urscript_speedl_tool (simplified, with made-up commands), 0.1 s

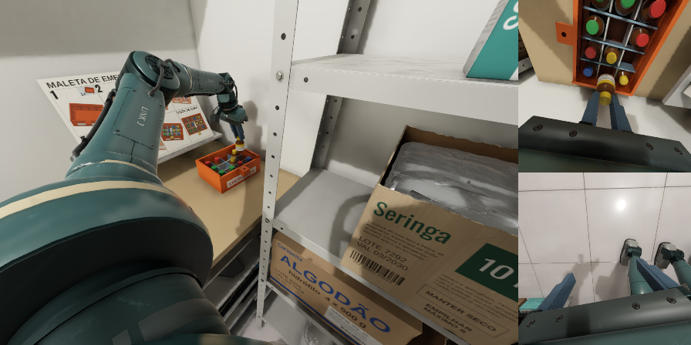R 114 837 -396, 0 100 -1, -89 0 46, 110. L -79 322 705, 20 96 20, -72 0 69, 20. Base. Head 46 35. Camera 1315, 0 58 82, 100 0 0

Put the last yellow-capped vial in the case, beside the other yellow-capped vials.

right: speedl(in_tool([0.000, 0.000, 0.000, 0.00, 0.00, 0.00]), a=5)
right: rq_move(0)
left: speedl(in_tool([0.002, -0.004, 0.025, 0.00, 0.00, 0.00]), a=5)
left: rq_move(255)
set_base([0.000, 0.000, 0.00])
set_head([0.00, 0.00])
